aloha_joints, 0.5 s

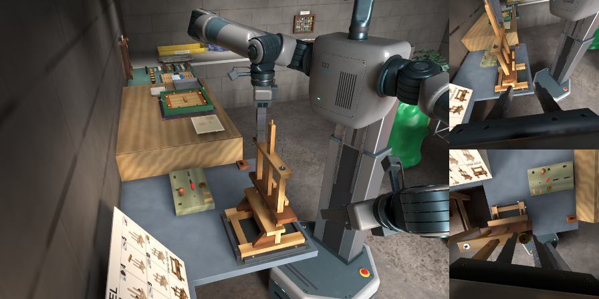R joints 111 17 -96 110 -71 84 -50, 493 6 326, 0 0 -100, -63 -78 0, 37. L joints 72 65 -68 89 -49 92 -84, 532 335 267, -27 -70 -66, -94 35 0, 60. Torso joints 790. Base. Camera 1054 623 759, -49 -71 -50, -81 58 -3
[1.254, 1.131, -1.179, 1.562, -0.856, 1.607, -1.466, 0.47, 1.934, 0.296, -1.667, 1.922, -1.245, 1.464, -0.868, 0.29, 0.790, 0.000, 0.000, 0.000]

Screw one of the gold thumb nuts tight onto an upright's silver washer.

[1.255, 1.131, -1.179, 1.562, -0.856, 1.608, -1.466, 0.47, 1.838, 0.300, -1.550, 1.919, -1.299, 1.574, -2.040, 0.29, 0.789, 0.000, 0.000, 0.000]
